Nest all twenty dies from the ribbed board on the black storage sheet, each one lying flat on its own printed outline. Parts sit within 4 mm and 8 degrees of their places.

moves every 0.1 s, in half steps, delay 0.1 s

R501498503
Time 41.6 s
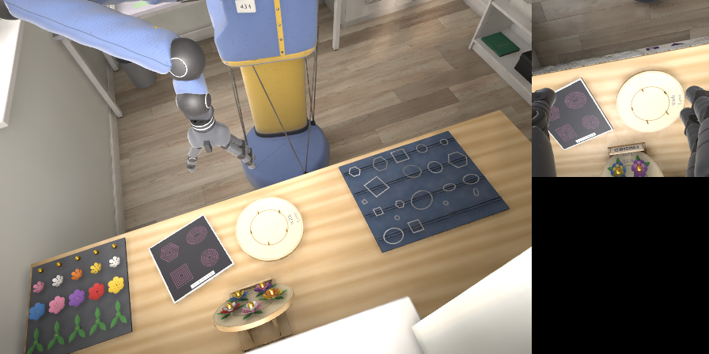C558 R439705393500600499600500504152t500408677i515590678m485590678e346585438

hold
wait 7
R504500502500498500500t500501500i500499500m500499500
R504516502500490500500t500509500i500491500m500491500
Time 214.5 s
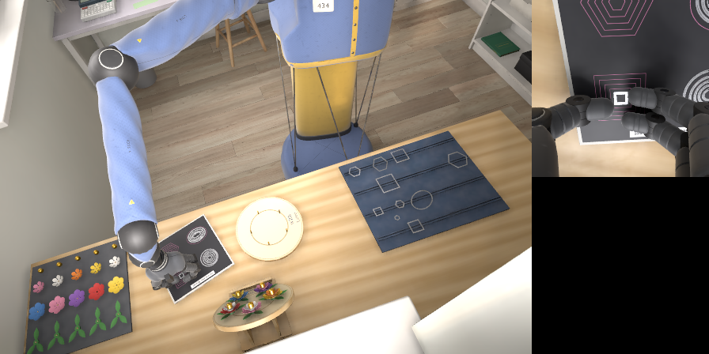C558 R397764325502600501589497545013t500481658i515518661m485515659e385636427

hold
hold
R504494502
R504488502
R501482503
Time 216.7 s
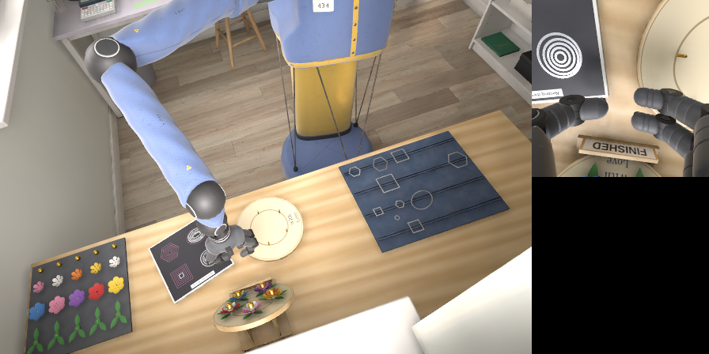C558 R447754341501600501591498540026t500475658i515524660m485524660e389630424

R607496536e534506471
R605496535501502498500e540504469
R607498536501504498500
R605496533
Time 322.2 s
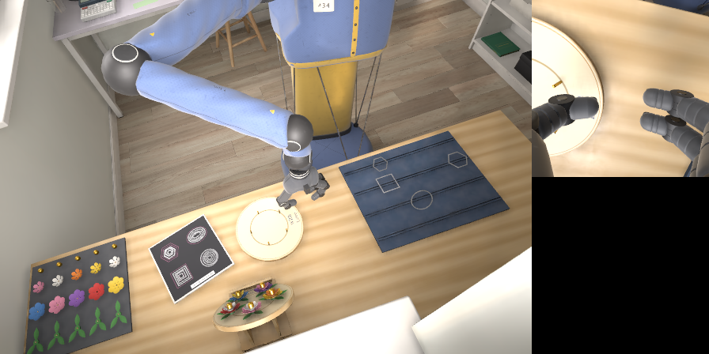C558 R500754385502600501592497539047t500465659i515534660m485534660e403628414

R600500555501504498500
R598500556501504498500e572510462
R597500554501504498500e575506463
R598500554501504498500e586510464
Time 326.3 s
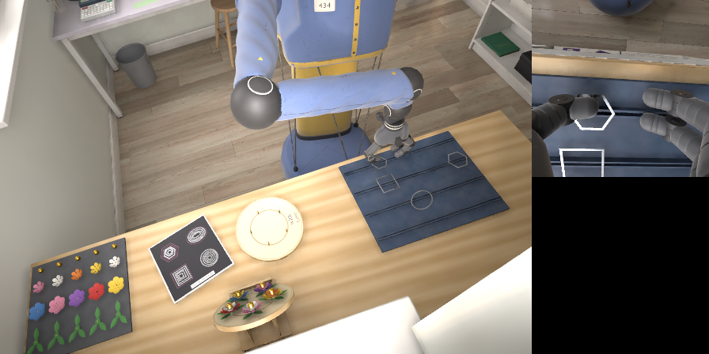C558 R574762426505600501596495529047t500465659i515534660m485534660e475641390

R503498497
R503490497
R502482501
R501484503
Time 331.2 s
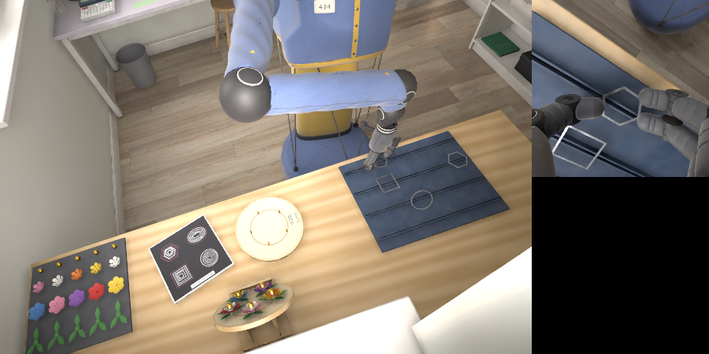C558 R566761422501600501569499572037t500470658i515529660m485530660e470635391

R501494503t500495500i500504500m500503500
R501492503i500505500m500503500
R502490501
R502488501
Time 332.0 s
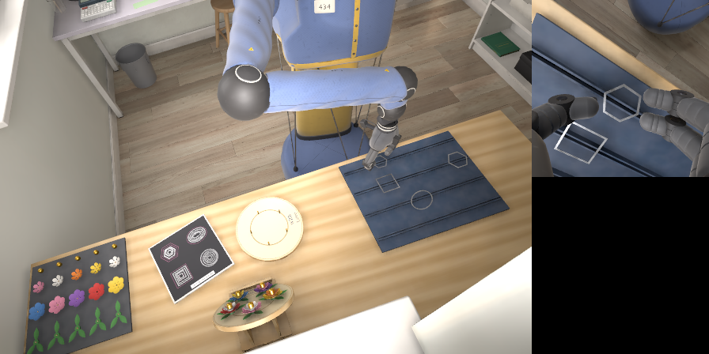C558 R566758422501600501569499572047t500465658i515534660m485534660e470633391

R504514506500504500500
R504516506500506500500
R503512503
R503510503500504500500
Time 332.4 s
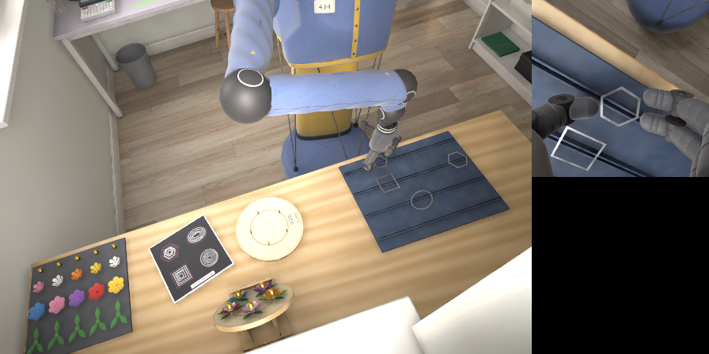C558 R566762423501600501572498570047t500465658i515534660m485534660e471636390

R503508503
hold
R501500503
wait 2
Rt500504500i500495500m500495500
hold
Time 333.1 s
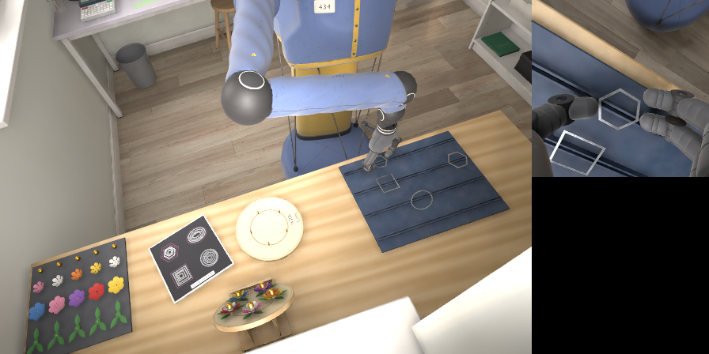C558 R566763423501600501572498569047t500464658i515534660m485534660e471637390

hold
Rt500502500i500499500m500500501
Rt500503500m500499500
hold
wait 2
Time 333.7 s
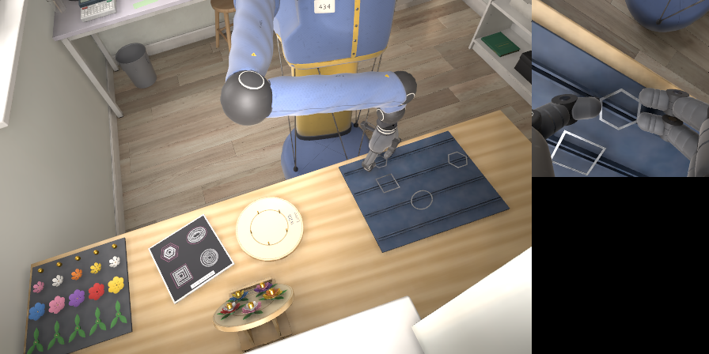C558 R566763423501600501572498569040t500468658i515529660m485531660e471637390

R501496503
R501488503
R502484501
hold
hold
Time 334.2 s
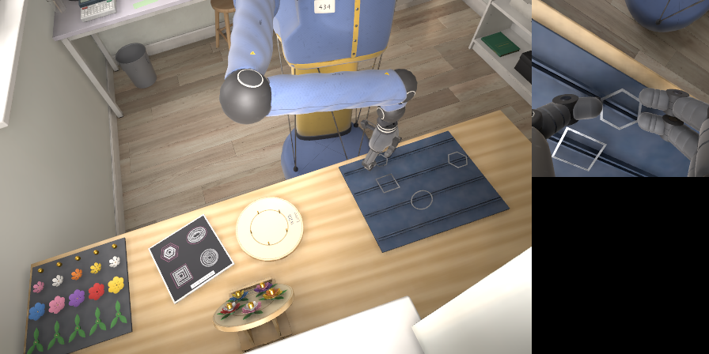C558 R566761423501600501572498569039t500468659i515529660m485531660e470636390

hold
R494486499e490486502
R481476494499502502500
R455474482
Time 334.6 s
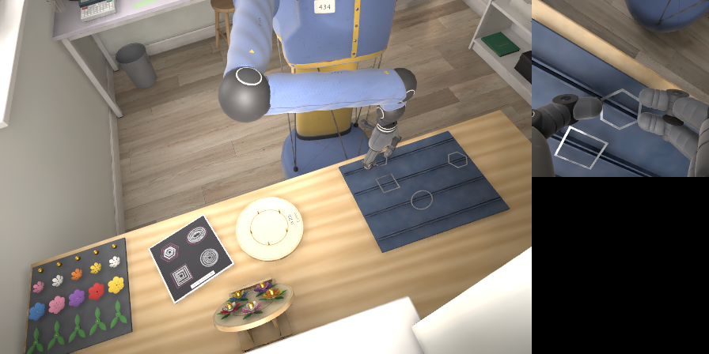C558 R565759422501600501572499569039t500468659i515529660m485531660e470635391

R428480470500506500500
R405486462500510500500
R397490461500510500500e380488524
R398494459500510500500e382488529
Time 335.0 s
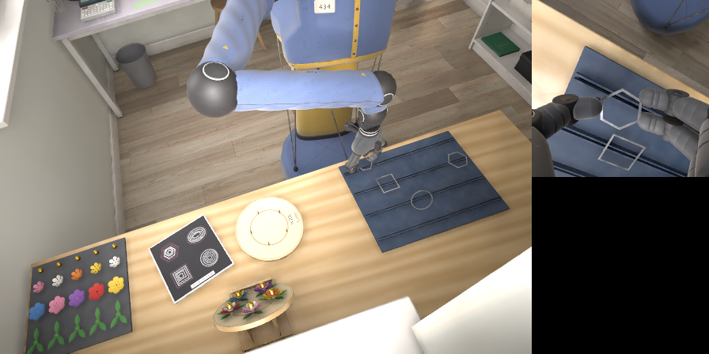C558 R546756415501600501576499564039t500468659i515529660m485531660e447630394

R400494458499512502500e385492532
R398494459499512502500e383498538
R398496459499512502500e387498542
R396494458500512500500e389496549
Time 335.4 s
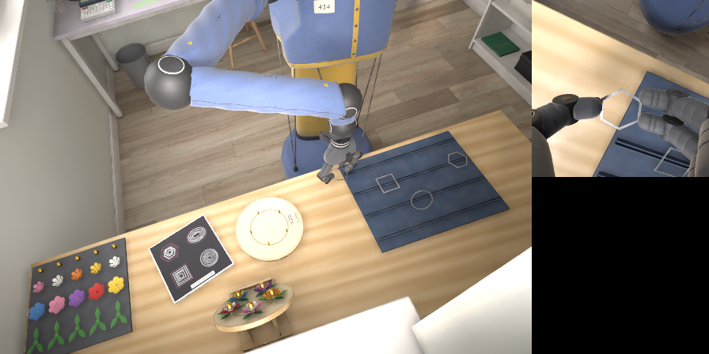C558 R523755406501600501582499558039t500468659i515529660m485531660e423629403

R398496459500512500500e396498552
R396494458499512502500
R396494458499512502500
R398494459499512502500
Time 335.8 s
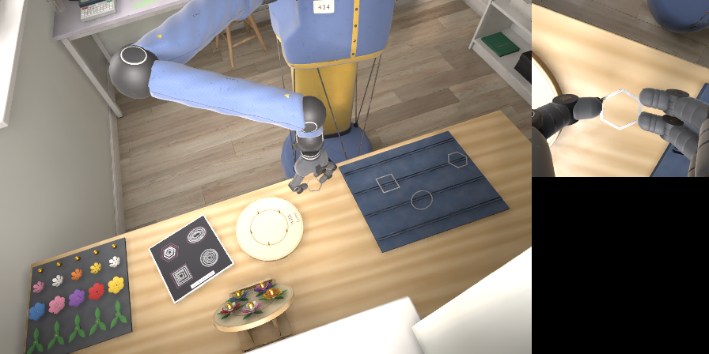C558 R504754398502600501586498551039t500468659i515529660m485531660e406628412

R398494459499512502500e422498557
R399496457499512502500e427498557
R399496457499512502500e435504554
R396498458499512502500e439508554
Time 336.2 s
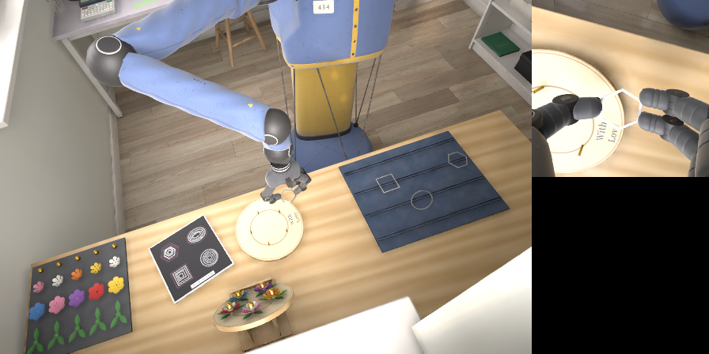C558 R478754387502600501591498542039t500468659i515529660m485531660e385629427

R398498459499512502500e441506555
R398498459499512502500e446510553
R398496459499512502500e452508549
R398498459499512502500e458508545
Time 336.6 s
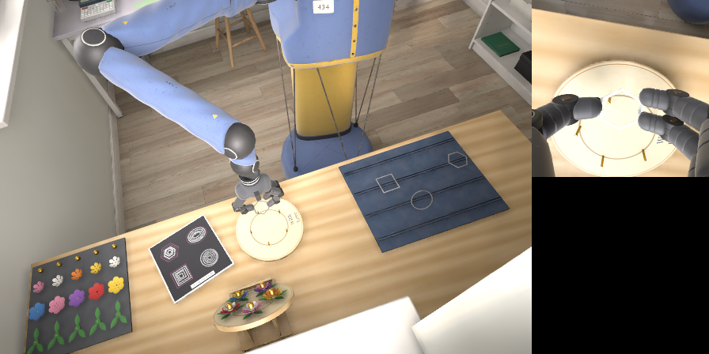C558 R456754378502600501594498534039t500468659i515529660m485531660e374630439

R396498458499512502500e464506541
R398498459499512502500e469510536
R399496457499512502500e473510532
R396498458499512502500e476508529
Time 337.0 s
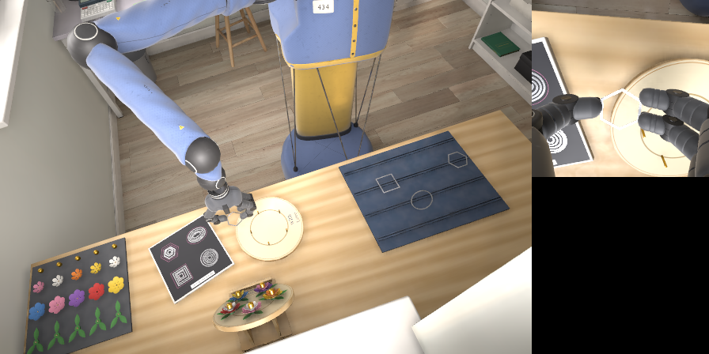C558 R436754370502600501596498527039t500468659i515529660m485531660e368631445

R398502459499512502500e481508524
R396502458499512502500i500499500m500497499e486510518
R400502458499512502500e491508511
R399502457498512504500e496508505
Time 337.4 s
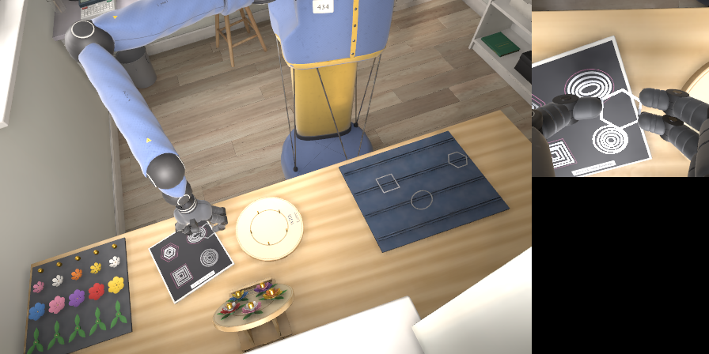C558 R410755360502600501599498517039t500468659i515529660m485531660e364632452

R400504458497512503500e501508498
R406508461497512501500
R414514467499512502500
R431522474499510502500
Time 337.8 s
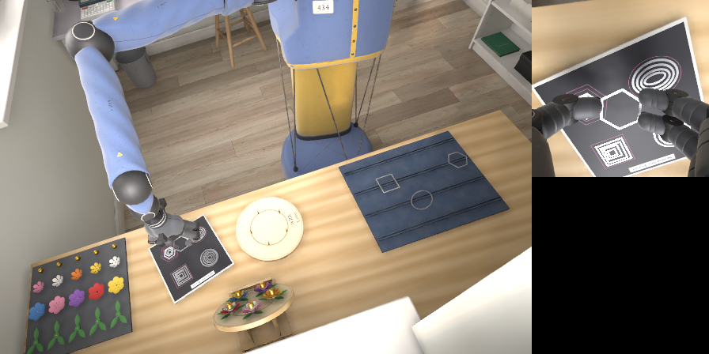C558 R390758352502600501600498508039t500468659i515529660m485531660e364634451

R452526481498506504500
R475524491
R495520498
R503512503
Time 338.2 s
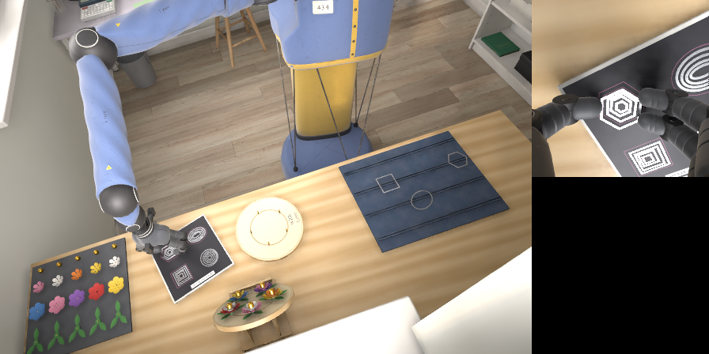C558 R382764349501600501600499506039t500468659i515529660m485531660e365637449

hold
hold
hold
R504498502
R505496502
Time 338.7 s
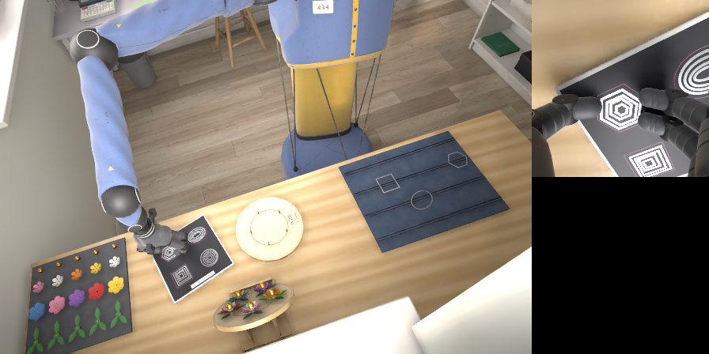C558 R383764349501600500600499506039t500468659i515529660m485531660e364637450

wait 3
Rt500501500m500499500
R501498503t500499500m500499500
Rt500498500i500502500m500502500
Rt500497500i500503500m500503500
Rt500497500i500504500m500504501
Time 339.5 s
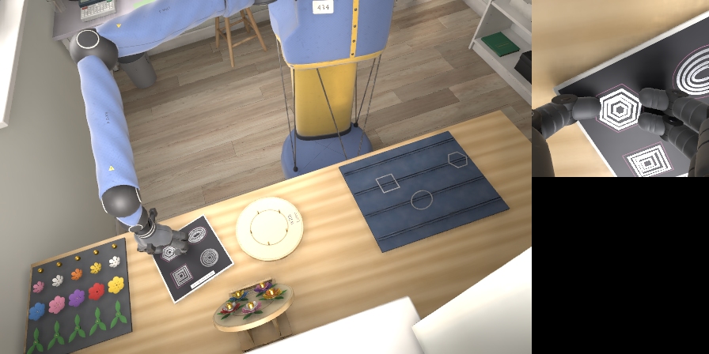C558 R383764349501600500600499506041t500467659i515530660m485532660e364637450

Rt500497500
hold
Rt500498500m500504502
Rt500499500
R502496501m500504502
R504492502500500500500m500505502
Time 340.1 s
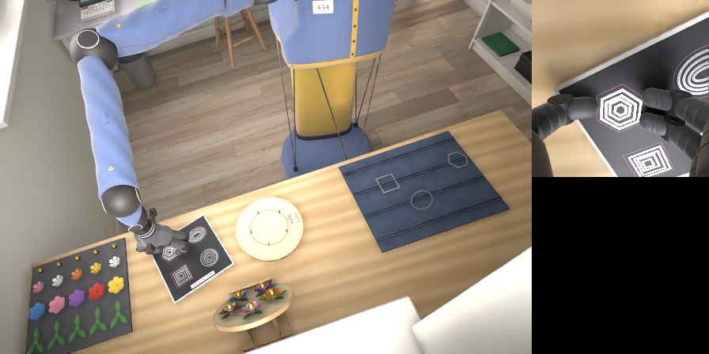C558 R383764349501600500600499506046t500464658i515533660m485533660e364637450

R504486502
R501486503
R501490503i500501500m500498499
Rt500501500m500497498
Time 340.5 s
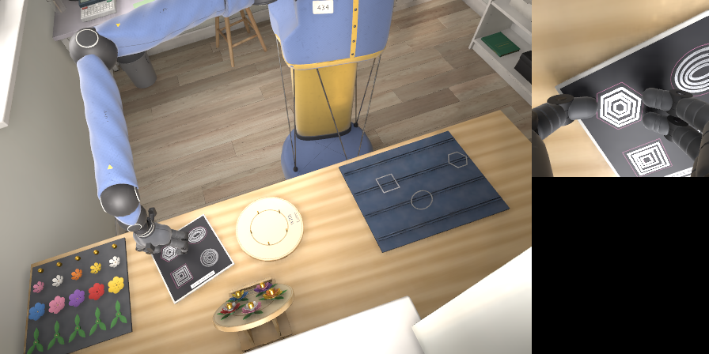C558 R383762349501600500600499506049t500464658i515533660m485537662e364637450

Ri500501500
hold
Rm500499500
hold
R502494501
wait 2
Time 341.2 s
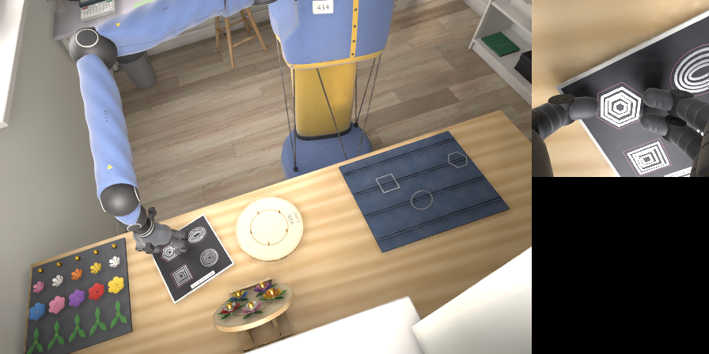C558 R383762349501600500600499506047t500465658i515534660m485534660e364637450

R503496503
hold
R503494503t500497503i500503503m500502503e506494492
R509484504e502494496
R521472507m500502502e500490500
